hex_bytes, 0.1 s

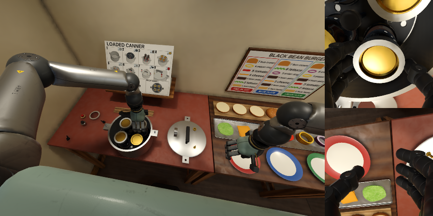R 340 586 174, 0 100 1, -98 -1 22, 45, tips 0 -30 145, 23 32 147, 0 32 147, -23 33 147. L -129 653 371, 0 100 -3, 0 3 100, 70, tips 0 44 145, 23 -37 147, 0 -43 146, -23 -36 146. Base. Camera 1594, 0 80 60, 100 0 0

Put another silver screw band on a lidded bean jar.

800800800800800800A3F8008008008008008008008008008008008008017FE7D98027F261C6AA8008108008007E48008007E48008007E3800800800800
